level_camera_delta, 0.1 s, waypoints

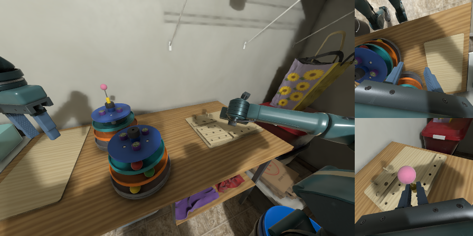R 277 325 500, 34 64 69, 89 1 -45, 14. L -348 197 236, 1 100 0, -99 1 11, 54. Base. Camera 463, 0 54 84, 100 0 0

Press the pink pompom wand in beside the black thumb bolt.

R429477470500484500486 L459505484500486500500 B500500500
